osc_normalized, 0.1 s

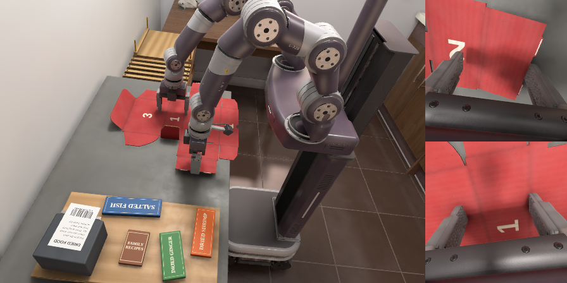R 492 -43 895, 0 -1 -100, -100 0 0, 94. L 377 213 913, -1 -4 -100, 1 100 -4, 94. Base. Camera 376 850 1636, -5 -71 -71, -99 -5 11

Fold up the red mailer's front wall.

[0.000, 0.000, 0.000, 0.000, 0.000, 0.000, -1.00, 0.000, -0.036, 0.060, -0.031, -0.001, -0.009, -0.99, 0.000, 0.000, 0.000]
